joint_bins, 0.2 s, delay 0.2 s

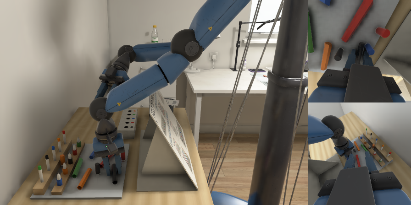R joints -28 26 64 42 -53 -57, 592 187 1025, 28 75 -59, 94 -35 0, 34. L joints 13 34 27 0 -68 -90, 537 324 823, -11 -3 -99, -97 -22 12, 26. Torso joints 845. Base. Camera 362 1054 1345, 5 -93 -35, -100 -6 1

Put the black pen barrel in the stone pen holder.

128 128 128 128 128 128 93 128 128 128 128 128 128 0 128 128 128 128
